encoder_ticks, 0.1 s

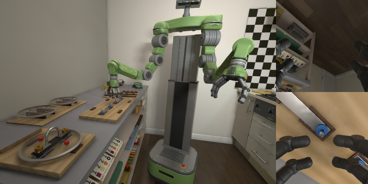R joints 27 10 20 81 124 142 33, 478 -400 66, 1 -1 -100, 44 90 0, 30, tips 18 -23 131, 18 23 131, -18 22 131, -18 -23 131. L joints 25 1 40 90 130 156 -16, 519 331 198, 31 -13 -94, 39 92 0, 96, tips 18 56 147, 18 -56 147, -18 -56 147, -18 56 147. Torso joints 772. Base. Camera 1255 269 344, -85 -49 -22, -50 86 3
2357,2159,2272,2975,3464,3665,2428,30,18,-23,131,18,23,131,-18,22,131,-18,-23,131,2334,2058,2498,3070,3523,3821,1868,96,18,56,147,18,-56,147,-18,-56,147,-18,56,147,772,0,0,2048

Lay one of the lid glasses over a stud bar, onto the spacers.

2355,2162,2270,2973,3464,3664,2431,30,18,-23,131,18,24,131,-18,23,131,-18,-22,131,2334,2062,2494,3068,3526,3818,1870,97,18,56,147,18,-57,147,-18,-57,147,-18,57,147,772,4,4,2039
